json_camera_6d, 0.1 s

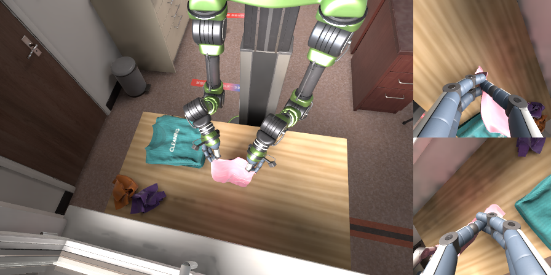R 25 89 1013, 9 73 67, -66 -46 59, 0, tips 0 0 143, 12 -2 145, -12 4 147. L 203 132 1015, 5 61 79, -76 53 -36, 0, tips 0 5 145, 12 -3 147, -12 -1 147. Base. Camera 2022, -11 -44 -89
{"right": {"position": [0.025, 0.089, 1.013], "rotation": [-0.742, 0.501, -0.446, -0.665, -0.461, 0.588], "gripper": 0.000, "thumb": [0.000, 0.000, 0.143], "index": [0.012, -0.002, 0.145], "middle": [-0.012, 0.004, 0.147]}, "left": {"position": [0.203, 0.132, 1.015], "rotation": [0.644, 0.584, -0.494, -0.763, 0.535, -0.362], "gripper": 0.000, "thumb": [0.000, 0.005, 0.145], "index": [0.012, -0.003, 0.147], "middle": [-0.012, -0.001, 0.147]}, "base": [0.000, 0.000, 0.000]}

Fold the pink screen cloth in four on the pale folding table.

{"right": {"position": [0.034, 0.086, 1.026], "rotation": [-0.801, 0.441, -0.405, -0.597, -0.532, 0.601], "gripper": 0.000, "thumb": [0.000, 0.025, 0.126], "index": [0.012, -0.021, 0.132], "middle": [-0.012, -0.020, 0.132]}, "left": {"position": [0.215, 0.118, 1.000], "rotation": [0.649, 0.486, -0.585, -0.753, 0.522, -0.401], "gripper": 0.000, "thumb": [0.000, -0.025, 0.124], "index": [0.012, 0.024, 0.132], "middle": [-0.012, 0.024, 0.132]}, "base": [0.000, 0.000, 0.000]}
